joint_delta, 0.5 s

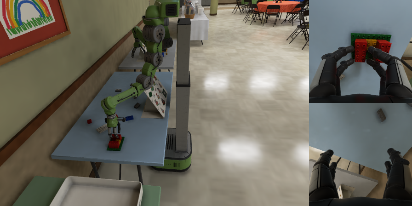R joints 46 -20 80 53 118 150 47, 360 -486 1043, 0 0 -100, 90 43 0, 126, tips 18 -74 147, 18 74 147, -18 74 147, -18 -74 147. L joints 52 5 18 67 145 110 6, 340 531 824, 0 0 -100, -6 100 0, 33, tips 18 25 146, 18 -24 146, -18 -24 146, -18 24 146. Torso joints 831. Base. Camera -103 1434 1680, 14 -83 -54, -99 -13 -6

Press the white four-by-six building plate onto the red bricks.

R500500499500500500500500m500500500r500500500 L500490518513483533483516t500509501i500490501m500490501r500510501 B500500500
